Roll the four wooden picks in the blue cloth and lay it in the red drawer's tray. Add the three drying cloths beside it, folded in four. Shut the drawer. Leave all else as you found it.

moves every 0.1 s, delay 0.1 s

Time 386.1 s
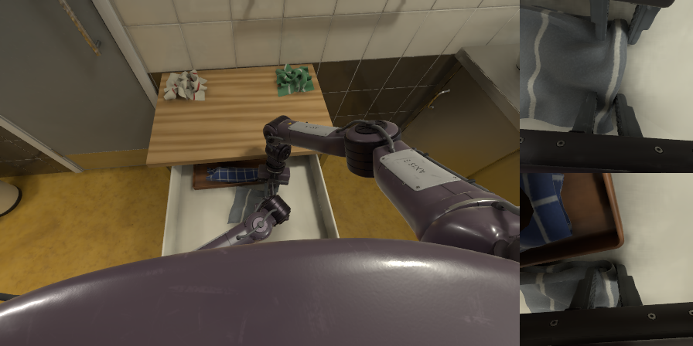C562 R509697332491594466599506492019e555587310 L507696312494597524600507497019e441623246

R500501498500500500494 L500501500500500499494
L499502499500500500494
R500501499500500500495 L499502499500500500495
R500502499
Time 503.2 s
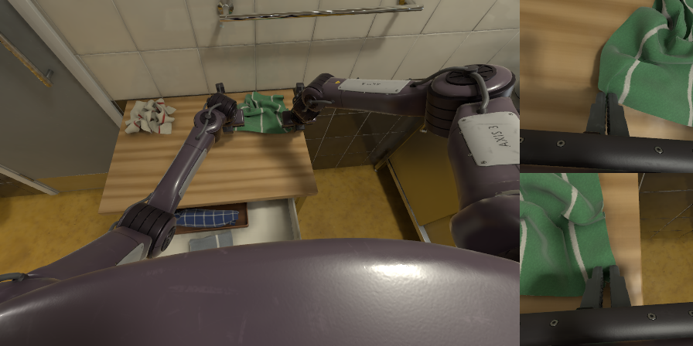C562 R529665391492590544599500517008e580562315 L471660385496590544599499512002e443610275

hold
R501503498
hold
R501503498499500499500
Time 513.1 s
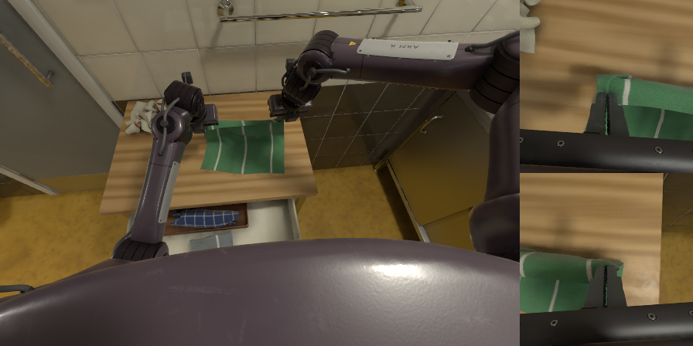C562 R516634374486591539597505523002e588547313 L454638367495591541599501512002e440619260

hold
R501500499500500500500 L500499503
R501501499500501501500 L501498507500501499500
R502502498500502501500 L502497511500502499500
R503503497500503501500 L502497512500502500500
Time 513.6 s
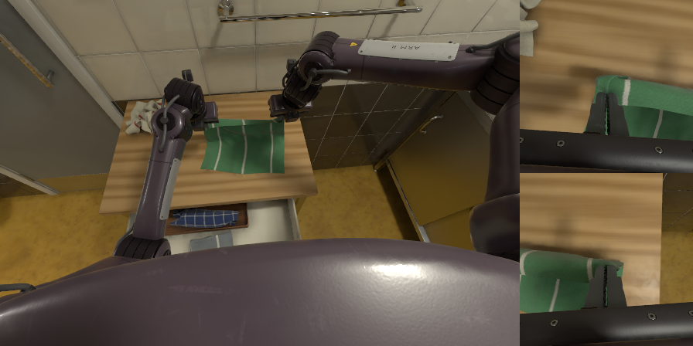C562 R516635374485591539597506522002e589548313 L455638370496591540599500510002e442617263

R502503496499503501500 L502497510500503499500
R502503495499504501500 L502498507500504499500
R502504493499504501500 L501498503500503500500
R502504491499503501500 L500500499500502500500
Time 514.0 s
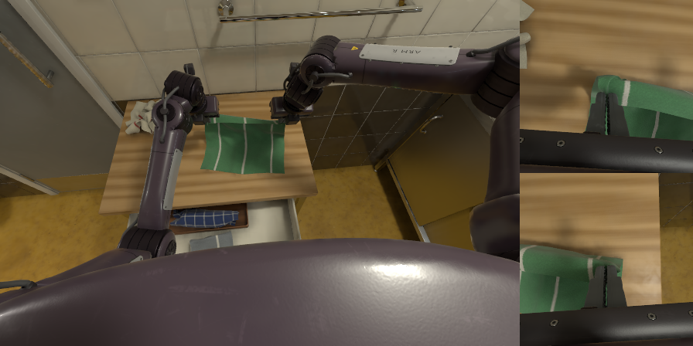C562 R517637372486591539598509516002e590549312 L456637373499592540600499506002e444616266

R501504488499502501500 L499502493500502500500
R500504486499502500500 L499503487499502500500
R499505484499502500500 L498505483499502501500
R499505482498502500500e500501501 L498507481499502501500
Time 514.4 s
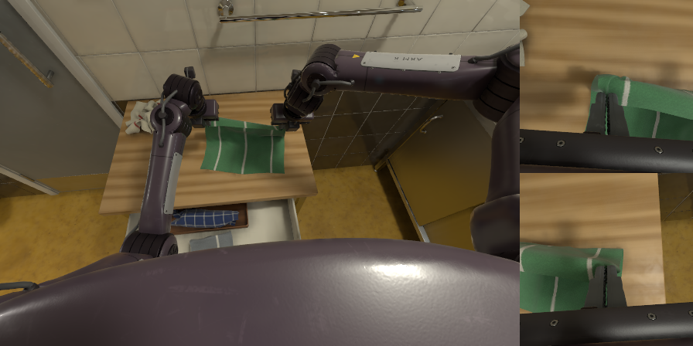C562 R517639367486592538599510512002e591551311 L456639369500592539600499502002e444618262

R499506482498502500500e499500501 L498507481498502501500
R498506483499502500500 L498506482
R499505485499502499500 L499506484499501500500
R499506485498502499500 L499507485499501500500
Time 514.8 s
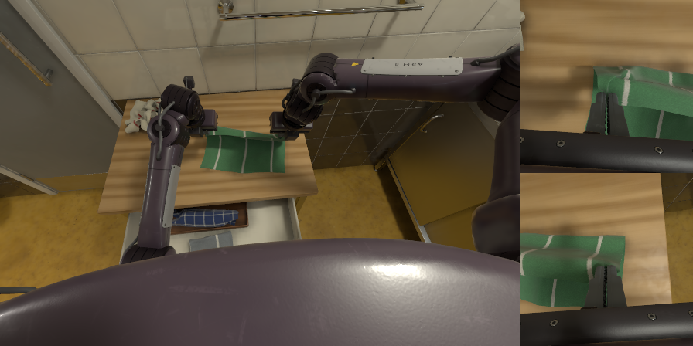C562 R517641360488592536599510509002e591550311 L455641361500593537600500500002e445620256

R499507486498502499500 L499507486499501500500
R499507486499502499500 L498508486498501501500
R499507486499501499500 L498507487
R499508487499501499500 L499508487499500500500
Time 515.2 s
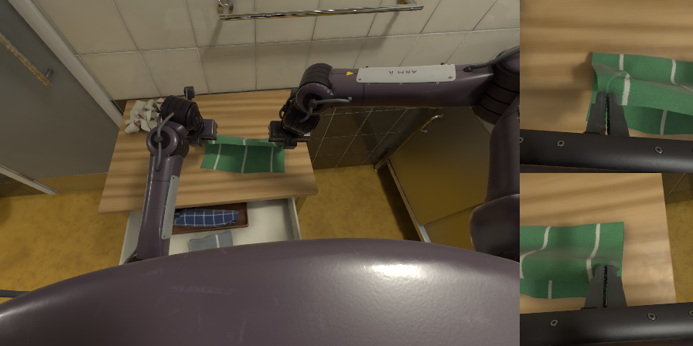C562 R517644354490593534599509506002e591552311 L455644356500594535600500499002e444622251

R499508487499501499500 L499508487499500500500
R499508487499501500500 L499507488499501500500
R499508488499501500500 L499508488
R500507489 L499508489499500500500
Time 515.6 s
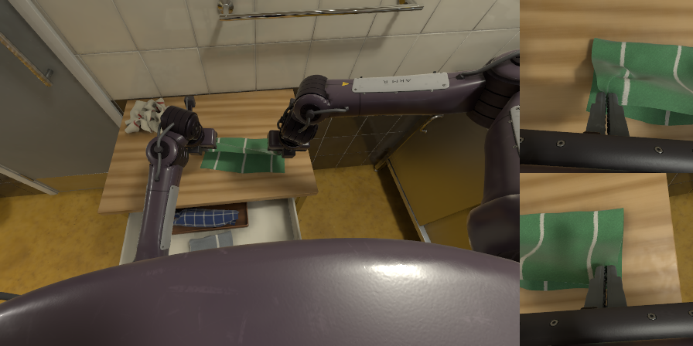C562 R516648349491594533600508504002e590554312 L455648351501594534600500498002e445623246

R499507490499500500500 L499508490
R499507491 L499507491
R499505493 L499505493499500500500
R500503495 L499503495
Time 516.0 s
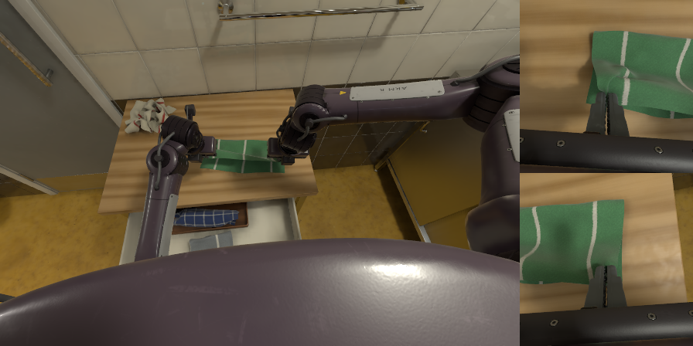C562 R516651345491594532600509504002e590556312 L455651347501595533600500498002e444624243

hold
hold
R500499499499500499500
Re496498502
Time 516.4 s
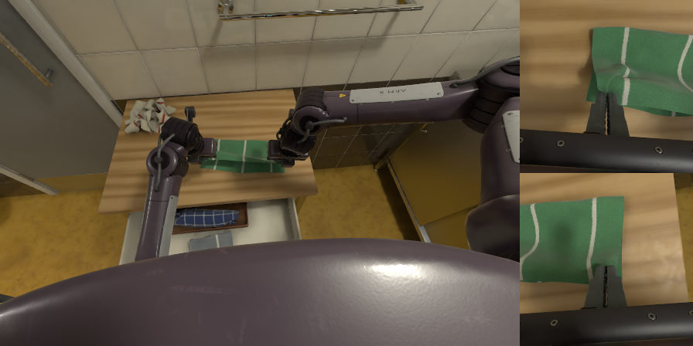C562 R516652345491594532600508504002e590556312 L455652347501595532600500498002e444624242

hold
hold
L500500498
hold
hold
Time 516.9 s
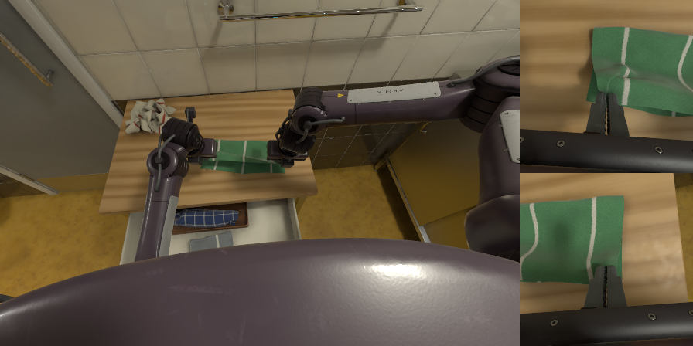C562 R516652345491595531600508504002e590556312 L455652347501595532600500498002e444624242

R501500499
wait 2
R500499499
hold
R499500499 L500501498
R499503498 L499503497
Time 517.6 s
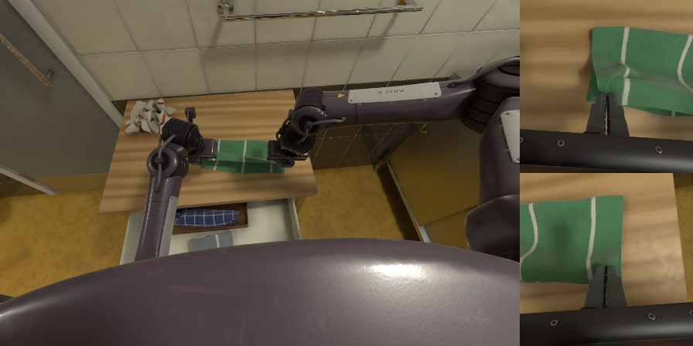C562 R516653345491595531600508504002e590556312 L455652347501595532600500498002e444624242

R499506496 L498505497
R498508495500501499500 L498508497
R497509496500501498500 L498510496
R497510496 L498510496499501500500
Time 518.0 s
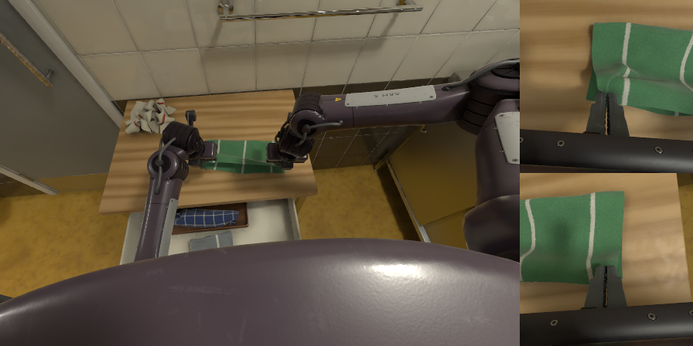C562 R516656344492595531600507503002e588559313 L454656346501595532600500498002e443624240

R498510496500501498500 L498511496
R499510496499501498500e491504504 L499511497
R499510497e491503503 L499510497
R499509498500500499500 L499510497499500500500
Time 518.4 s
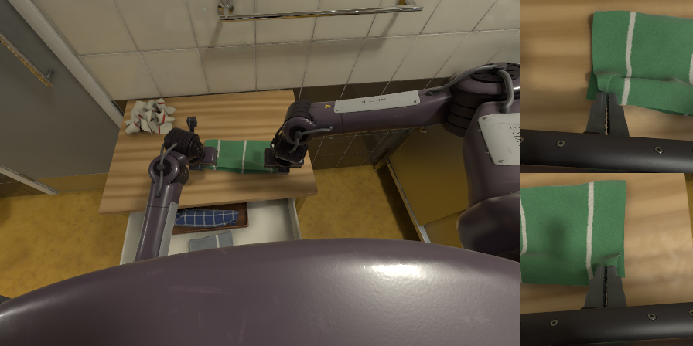C562 R515660343495595530600504503002e584560314 L454660344501595531600500497002e442624238

R499508497499500498500 L500508498
R500506497499500498500 L500505498
R500504497500499498500 L500503496499499500500
R501503497500498499500 L500502495499497500500
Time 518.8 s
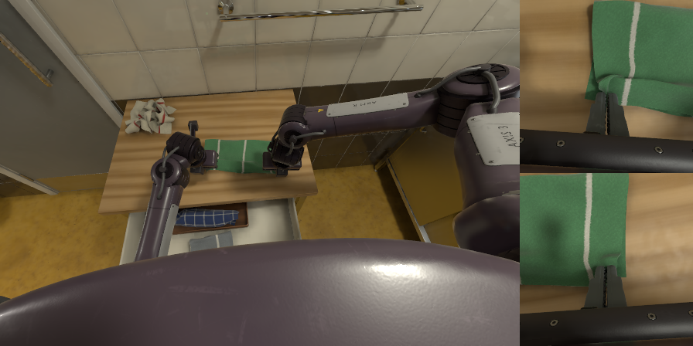C562 R515663342497595530600502503002e582562315 L454664344501595530600500498002e442624238

R501502497499497500500 L500501493500496500500
R501502497499496500500 L500500491500496500500
R502502496500496500500 L501500489500496499500
R502502495500496500500 L502500487500496499500
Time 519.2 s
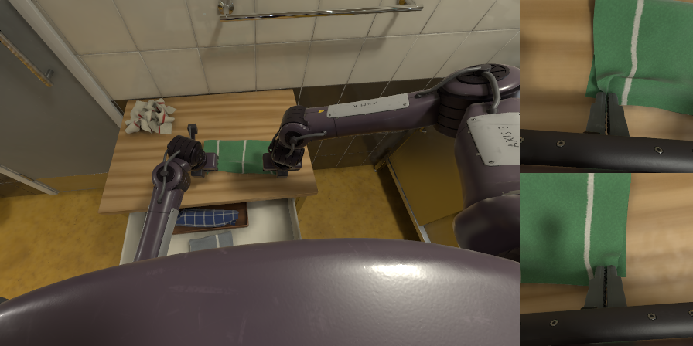C562 R515663342496595530600502508002e583561314 L454664341500595530600499503002e440624235

R502503496499496499500 L502500486500496500500
R502503496499497499500 L502500486500497500500
R502502496499498500500 L501500488500498500500
R503502496499498500500 L501500491499498500500
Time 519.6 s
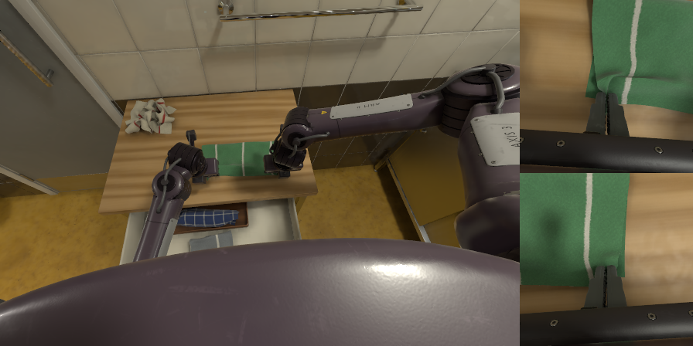C562 R515664341495595530599501512002e585561314 L455664335499595530600499509002e438624230

L501500494499498500500
hold
hold
hold
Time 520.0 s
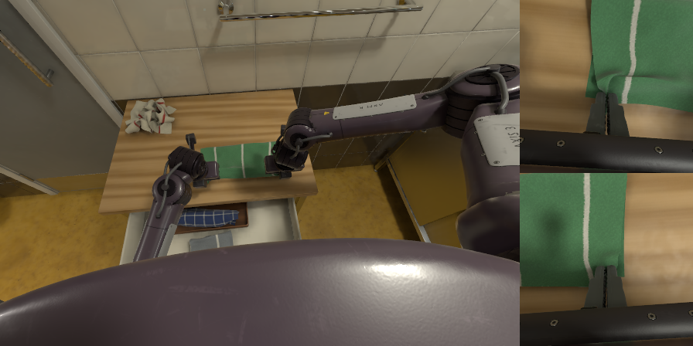C562 R516664341494595530599502514002e585561314 L455664333498596529599499511002e438624229

R500499499500500500500
hold
hold
hold
R500499499
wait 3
R500500499500500500524 L500500499500500500523
hold
hold
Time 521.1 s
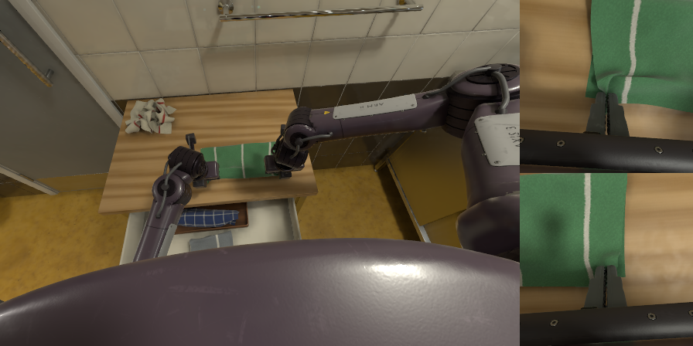C562 R516663341494595530599502513002e585561314 L455664333498596529599499511002e438624229

hold
hold
hold
hold
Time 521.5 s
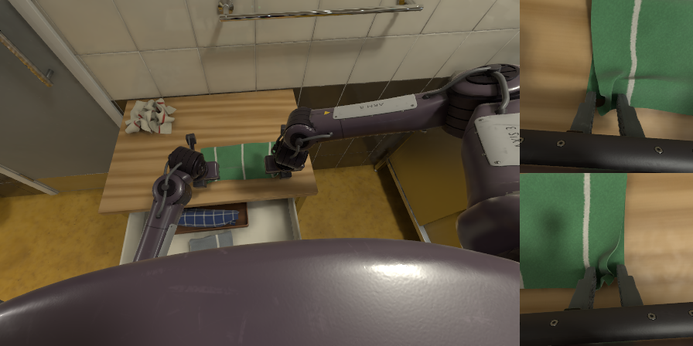C562 R516663340494595530599502513026e585561313 L455664333498596529599499511025e438624229

hold
hold
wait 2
L499499500
hold
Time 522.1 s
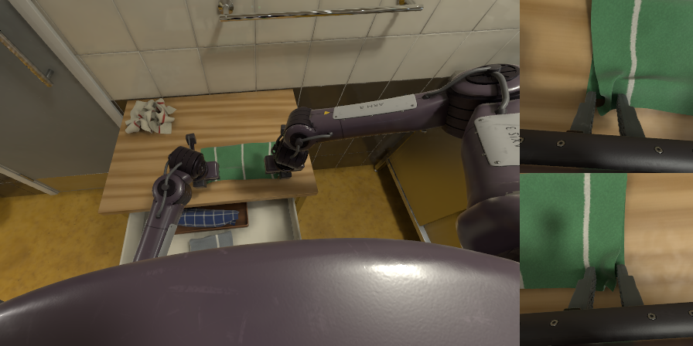C562 R516663340494595530599502513026e585561314 L455664333498596529599499511025e438624229

hold
hold
R502496499500500500518 L499494499500500500519
R504492500 L498488499
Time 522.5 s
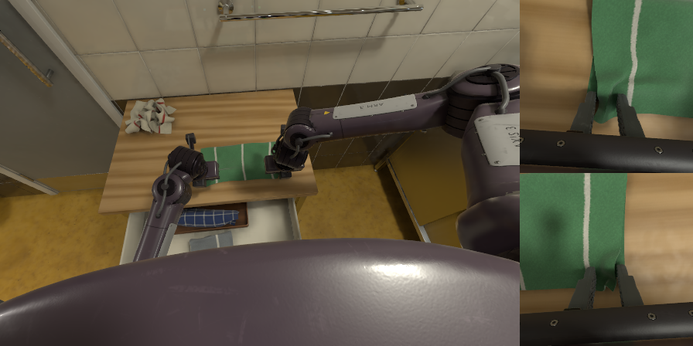C562 R516663340494595530599502514026e586561313 L455663333498596529599499511025e438624229

R504485501500499499500 L498483499
R502481501499499499500 L499481498501500500500
R500485503497500500500 L500485498502500500500
R498491506495501500500 L503492498503500500500
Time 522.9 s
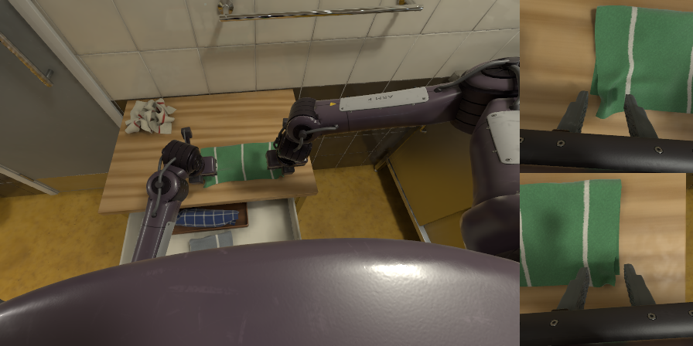C562 R517656342494596527599502514044e587557313 L454656333498595531599498511044e439624229

R493495514493500500500 L510496497505499499500
R488497521490500501500 L517498495507499498500
R485498527489500501500e471499511 L522499494508499499500
R483499529490500500500e464499512 L525499494508499499500
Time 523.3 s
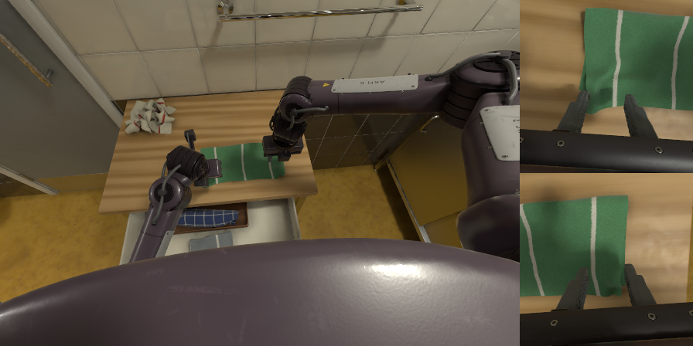C562 R512655351494599514599504514044e579557316 L461655331499592540599496512044e430623226

R483499526491500500500e463500510 L524499497507499498500
R484499521491500500500 L524499500506500499500
R482499516493500499500 L523499502504500501500
R479500511496500498500 L521501505501500502500
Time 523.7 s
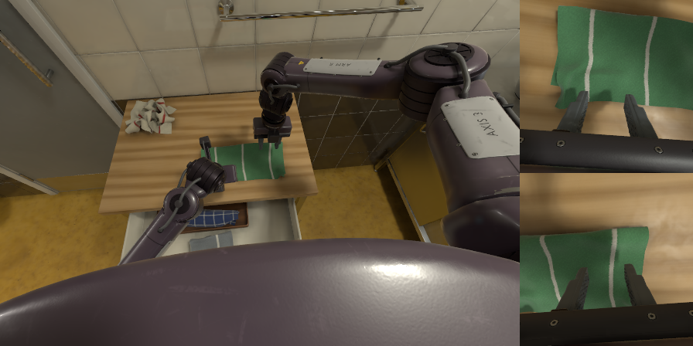C562 R504655361495600500599505513044e563557320 L472655332499588548599495512044e419620234

R475501506497500497500 L522502506500500502500
R471502502497500497500 L523502506500500502500
R469503499497500497500 L521502506500500502500
R470502497497500497500 L520503506500501502500
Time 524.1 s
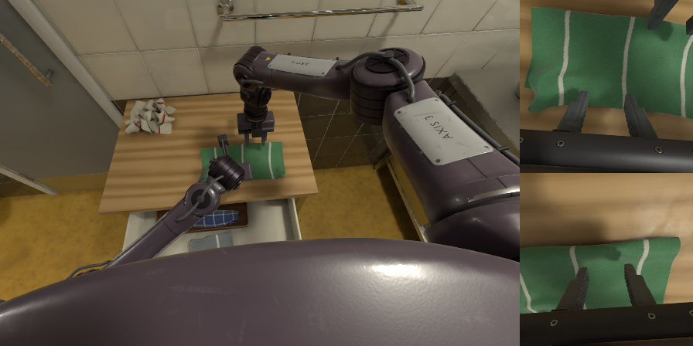C562 R492656362499600495599502513044e542560318 L482657335495588547599498513044e420619246

R476502496498500498500 L516502505
R484501496 L512501503500500501500
R493499497500500499500 L507500501
R499499497
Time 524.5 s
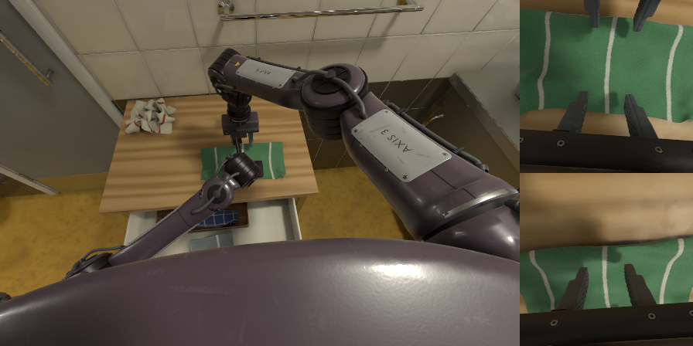C562 R484657362501600492599500513044e530562314 L487658337494588547599500512044e422618251

hold
hold
hold
hold
R503499497 L501499499
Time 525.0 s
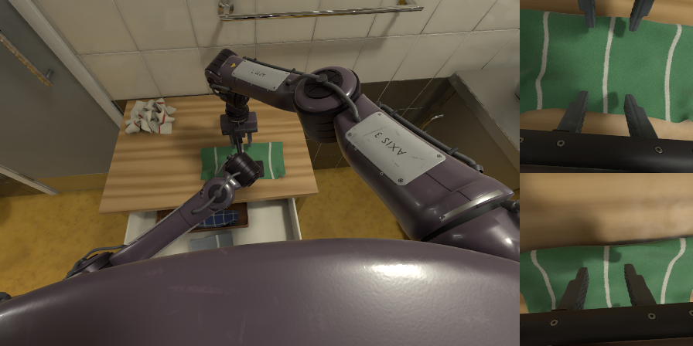C562 R484657362502600492599499513044e527563313 L487658337494588547599500512044e422618251

hold
hold
hold
R501506498 L500506500
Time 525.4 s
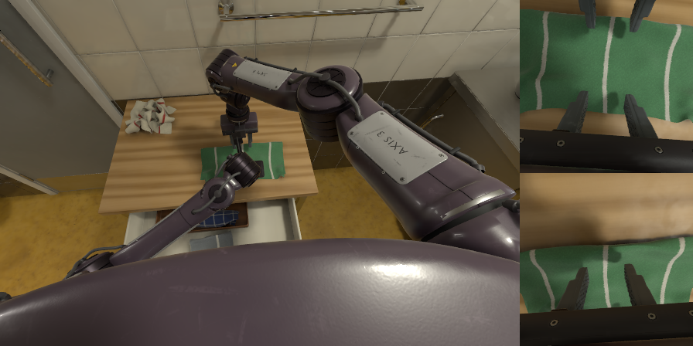C562 R484657361502600492599499513044e528562313 L487658337494588547599500512044e422618251

R501513498501500501500 L499512501499500500500
R499515498 L498514501
R500514500501501501500e488510492 L498512501
R500508498e493506496 L499507500
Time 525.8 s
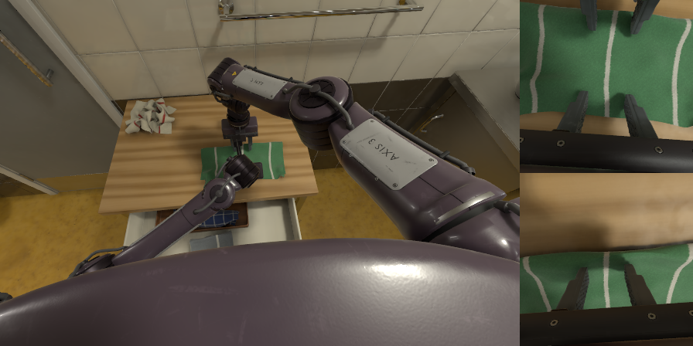C562 R483664362501600493599500512044e524567311 L486663338494588546599500512044e423619250

Re497503499
R502499498
hold
hold
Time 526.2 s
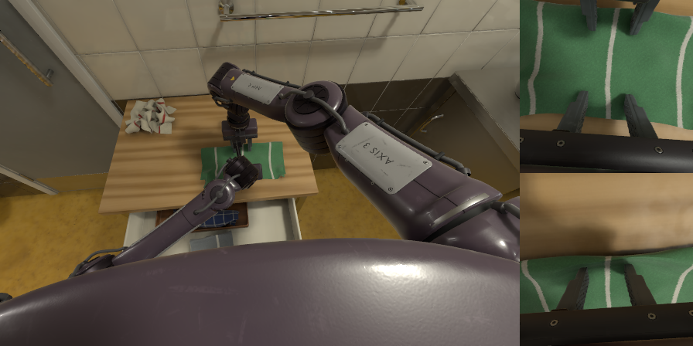C562 R483665362500600493599500512044e524567310 L486664338494588546599500512044e423619250

L501500499
R502499497 L501501499
R502500497 L501502500
R502501497 L501502501
L500503501
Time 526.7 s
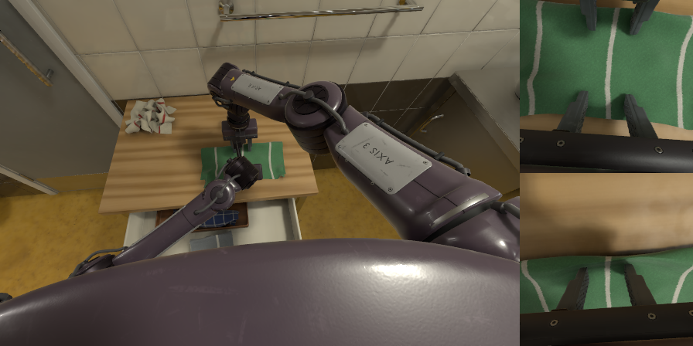C562 R483665362500600493599500512044e524567310 L486664338494588546599500512044e423619250

R502500498 L500504501
R502500498
R501500498
hold
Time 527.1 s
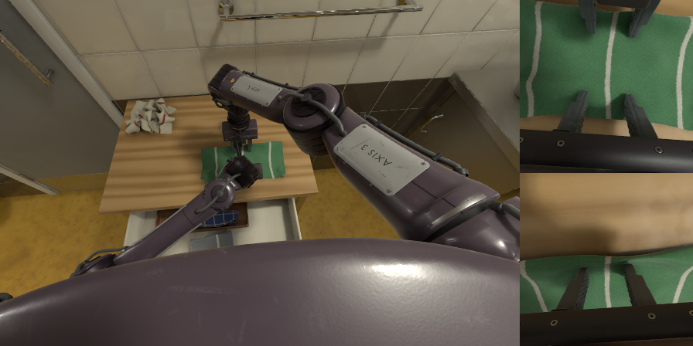C562 R483665362500600493599500512044e523568310 L486664339494588547599500512044e424619251

hold
hold
R502500498500500500493 L500503499500500500493
R502501498
hold
